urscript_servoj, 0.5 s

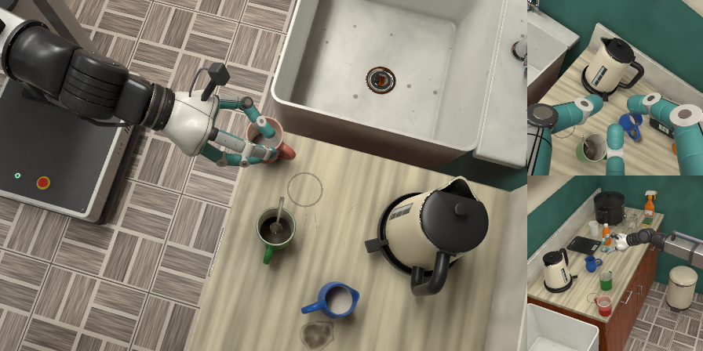R joints -78 105 105 27 -33 59, 166 851 382, -6 87 -48, 100 7 0, 28, tips 0 -23 147, 19 11 146, -19 11 146. Torso joints 871. Camera 378 922 1074, -24 -8 -97, -28 96 -1
servoj([-1.3659, 0.105, 0.105, 0.4626, -0.5692, 1.0338])
rq_move(204)
set_thumb([0.000, -0.023, 0.147])
set_index([0.019, 0.011, 0.146])
set_middle([-0.019, 0.011, 0.146])
set_torso([0.871])

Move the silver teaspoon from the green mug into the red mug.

servoj([-1.3657, 0.104, 0.104, 0.4751, -0.5569, 1.0227])
set_thumb([0.000, -0.023, 0.146])
set_index([0.019, 0.012, 0.146])
set_torso([0.813])
